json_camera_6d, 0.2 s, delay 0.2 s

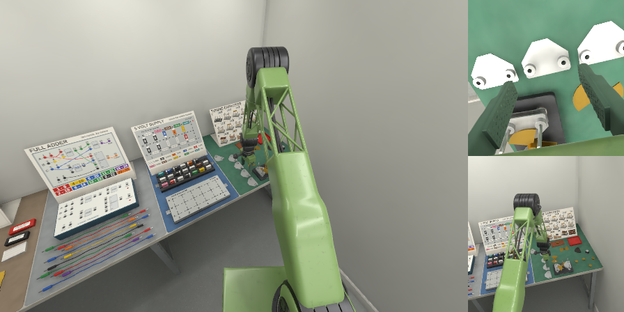R 85 80 1167, 0 73 69, -51 -59 62, 76. Base. Head -1 44. Camera 919, 0 -72 -69
{"arm": {"position": [0.085, 0.080, 1.167], "rotation": [-0.859, 0.352, -0.371, -0.511, -0.591, 0.624], "gripper": 0.076}, "base": [0.000, 0.000, 0.000], "head": [-0.020, 0.760]}

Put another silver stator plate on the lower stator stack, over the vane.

{"arm": {"position": [0.084, 0.088, 1.174], "rotation": [-0.860, 0.351, -0.372, -0.511, -0.594, 0.622], "gripper": 0.076}, "base": [0.000, 0.000, 0.000], "head": [-0.023, 0.760]}
